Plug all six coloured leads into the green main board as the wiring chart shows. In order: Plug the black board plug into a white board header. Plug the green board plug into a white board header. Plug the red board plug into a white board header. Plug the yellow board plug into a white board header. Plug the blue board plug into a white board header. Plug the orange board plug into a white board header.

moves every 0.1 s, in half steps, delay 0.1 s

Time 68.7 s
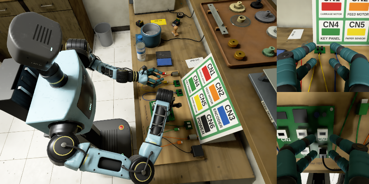C560 R519706330500600500510500400025t519479631i519521631m481520631r481480631e490661260 L519690383596528510510500401026t519521631i519479631m481479631r481521631e408695422

R509422489503500469500
R512424484503500457500
R515434481505500451500e499472461
R518446476505500451500e495474456
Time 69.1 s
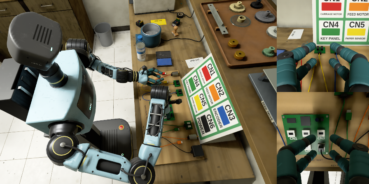C560 R521696329514599501510500400026t519479631i519521631m481521631r481479631e491658257 L519690383596528510510500401026t519521631i519479631m481479631r481521631e408695422

R519458474505500451500
R521470471505500451500
R521480471504500448500
R520492468504500448500
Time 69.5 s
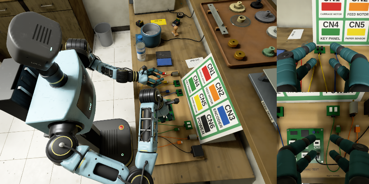C560 R525688325543590505510500400026t519479631i519521631m481521631r481479631e490654250 L519690383596528510510500401026t519521631i519479631m481479631r481521631e407695422

R519502467503500450500e468528454
R519512467505500451500e457550456
R519518467505500451500e448566460
R516526467504500448500e439572461
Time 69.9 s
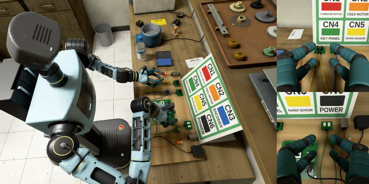C560 R530688320566575507510500400026t519479631i519521631m481521631r481479631e485658242 L519690383596528510510500401026t519521631i519479631m481479631r481521631e407695422

R513532468504500448500e431572463
R507538471504500448500e426572467
R504542474504500448500e421570471
R500546478504500448500e419568479
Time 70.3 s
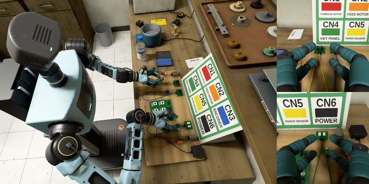C560 R532692316582556509510501400026t519479631i519521631m481521631r481479631e475669236 L519690383596528510510500401026t519521631i519479631m481479631r481521631e408695422

R495548482504500448500e408574489
R490546489503500457500e408572499
R488540492502500468500e415566507
R489528495e441544507
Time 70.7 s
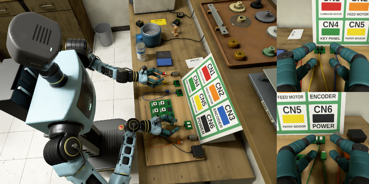C560 R533699313594532510510501401026t519479631i519521631m481521631r481479631e462680233 L519690383596528510510500401026t519521631i519479631m481479631r481521631e408695422

R493516496499500490500e465524506
hold
hold
hold
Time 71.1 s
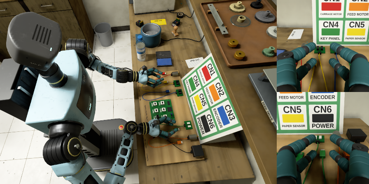C560 R532702312596524510510500401026t519479631i519521631m481521631r481479631e454685234 L519690383596528510510500401026t519521631i519479631m481479631r481521631e408695422

hold
R509512501e496508507
R519526503500498500500e490514512
R524538503e484520518
R524540503t500505500i500495500m500495500r500505500e481522519
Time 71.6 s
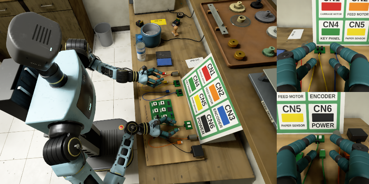C560 R533704312596524510510500401026t519479631i519521631m481521631r481479631e454686235 L519690383596528510510500401026t519521631i519479631m481479631r481521631e408695422

R516534501500498500500e480520516
R509522501t500505500i500495500r500505500e484516511
R503512499t500504500i500495500m500495500r500505500e485512509
Rt500502499i500496499m500497499r500503499e486510508
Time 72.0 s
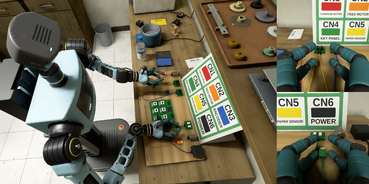C560 R536709313596524511511500401017t519484631i519517631m481517631r481483631e451690238 L519690383596528510510500401026t519521631i519479631m481479631r481521631e408695422

Rt500505498i500492497m500492497r500508497
Rt500508497i500487495m500487495r500513495e486510508
R497494501t500508497i500488495r500513495
R497490501i500492497e483510508
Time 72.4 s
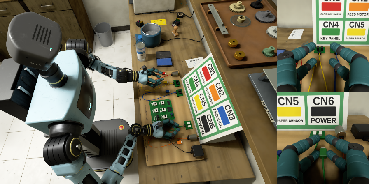C560 R537710313596524511512500401004t519489629i519510629m481514630r481486630e449691239 L519690383596528510510500401026t519521631i519479631m481479631r481521631e408695422

R497482501t500503499r500513495e485510509
R500476500t500495503i500508504m500499501r500500501e486508508
R498480499e490506505
hold
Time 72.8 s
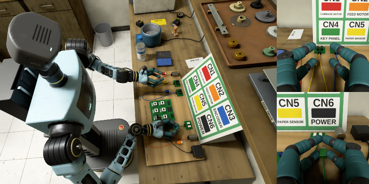C560 R537708313596525511512500401000t519492629i519506628m481514631r481486631e446692240 L519690383596528510510500401026t519521631i519479631m481479631r481521631e408695422

Ri500504501r500502500
Rt500499500m500497500
Rr500503499
hold
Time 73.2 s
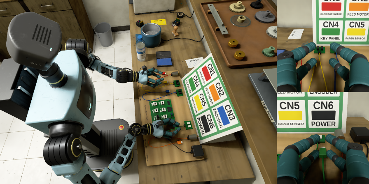C560 R537706313596525511512500401009t519487631i519513631m481515632r481485632e445693240 L519690383596528510510500401026t519521631i519479631m481479631r481521631e408695422

Rm500497499r500504499
Rm500496499
R499498502r500504499
R499486502500500504500m500496498e500504504
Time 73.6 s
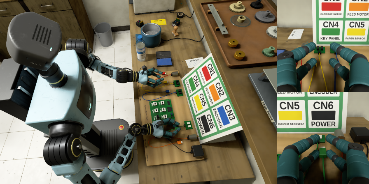C560 R537706313596524511512500401010t519487631i519513631m481515632r481485632e445693240 L519690383596528510510500401026t519521631i519479631m481479631r481521631e408695422

R498470503499500513500r500505498e500508512
R496454507498502525500m500496498e512506519
R491444514496502536500
R489442521495500544500m500495498r500505498
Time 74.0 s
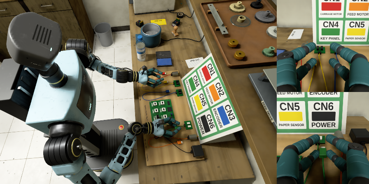C560 R537703313595530511511500401010t519487631i519513631m481514632r481486632e446694242 L519690383596528510510500401026t519521631i519479631m481479631r481521631e408695422

R483444530493500548500r500505498
R479450537495500549500
R476454542495500549500m500494498
R473458547495500549500r500506498e572492591
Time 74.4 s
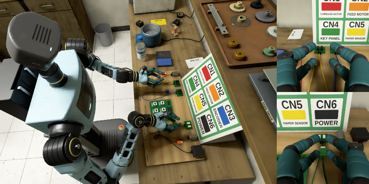C560 R535695317585553509510500401010t519487631i519513631m481514631r481486631e454694250 L519690383596528510510500401026t519521631i519479631m481479631r481521631e408695422

R471464550494500551500e572484596
R468468553494500551500e573474594
R466474557494500551500e571464590
R466478561495498549500m500493498e600426544
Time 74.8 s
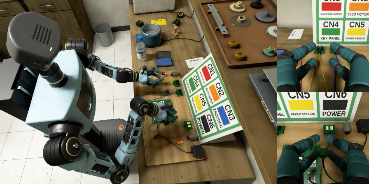C560 R531690323570571507510500401010t519487631i519513631m481514631r481486631e465692264 L519690383596528510510500401026t519521631i519479631m481479631r481521631e408695422

R467486560495498549500e612398514
R470492554494500551500m500493497e607386504
R471498550494502551500r500507497e583398515
R472504548496504552500m500493497e558418532
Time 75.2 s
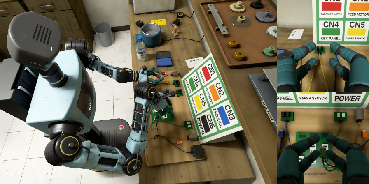C560 R524688334546589504512499401010t519487631i519513631m481514631r481486631e481680270 L519690383596528510510500401026t519521631i519479631m481479631r481521631e408695422

R472510551496502552500e540438542
R475518550496502552500e524454551
R479524548497502550500m500492497r500507498e515466555
R482532543497502550500e510470551
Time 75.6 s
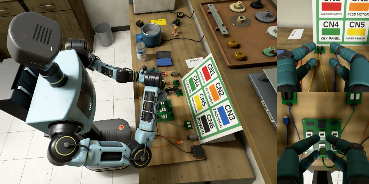C560 R520689342519598500511498401010t519487631i519513631m481514631r481486631e489668276 L519690383596528510510500401026t519521631i519479631m481479631r481521631e408695422

R484536540495502549500e507470549
R490544534495500549500e507468549
R495550527496502547500r500508497e505468548
R502552520498502537500e502472537
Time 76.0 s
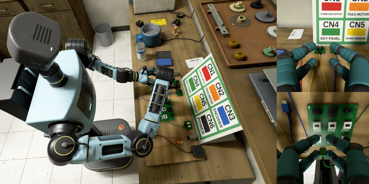C560 R516695349491600496510497401010t519487631i519513631m481514631r481486631e490663285 L519690383596528510510500401026t519521631i519479631m481479631r481521631e408695422

R504552512499502523500m500491497e500484526
R503538507
R502522501r500509497
hold
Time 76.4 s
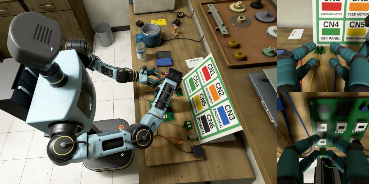C560 R516703352475597495510497401010t519487631i519513631m481514631r481486631e490660290 L519690383596528510510500401026t519521631i519479631m481479631r481521631e408695422

hold
hold
hold
R498504499
R497510501m500490497
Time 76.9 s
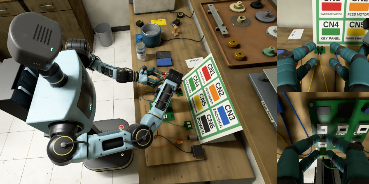C560 R517705352474597495510498401010t519487631i519513631m481514631r481486631e490660290 L519690383596528510510500401026t519521631i519479631m481479631r481521631e408696422

R497512501
R498512499r500509497
R497510498499500497500
R497510498502500494500r500510497
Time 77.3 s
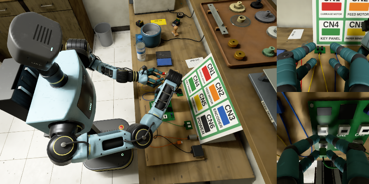C560 R517706353474597496510498401010t519487631i519513631m481514631r481486631e490660291 L519690383596528510510500401026t519521631i519479631m481479631r481521631e408696422

R497508498501500487500
R497508498502500478500
R495508497503500473500
R495508497502500471500
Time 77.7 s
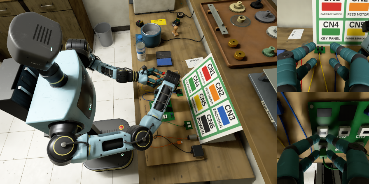C560 R517707353480598496510498401010t519487631i519513631m481514631r481487631e490662289 L519690383596528510510500401026t519521631i519479631m481479631r481521631e408695422

R494506498504500472500m500489496
R496506500502500475500
R497510498502500482500
R497512498501500487500
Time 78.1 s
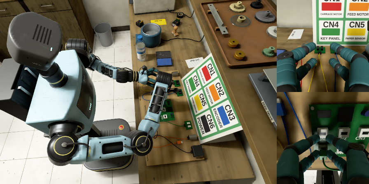C560 R516708352495600498510498401010t519487631i519513631m481514631r481487631e490664284 L519690383596528510510500401026t519521631i519479631m481479631r481521631e408695422

hold
R498506499
Rr500510496
Rm500489496
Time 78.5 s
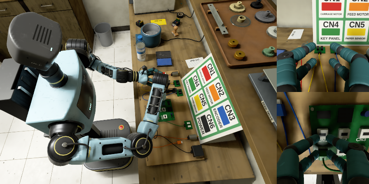C560 R516709352501600498510498401010t519487631i519513631m481514631r481486631e489665283 L519690383596528510510500401026t519521631i519479631m481479631r481521631e408696422

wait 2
R498502499
R498498499
R498494499
R498492499t500494500i500506500m500495496r500504497
Rt500493500i500507500m500497496r500502497
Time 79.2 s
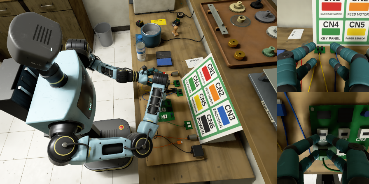C560 R516709352501600498510498401010t519487631i519513631m481514631r481486631e489665283 L519690383596528510510500401026t519521631i519479631m481479631r481521631e408696422

Rm500498496r500501497
Rm500499497r500500498
Rm500500499r500499499
Rm500501500r500498500
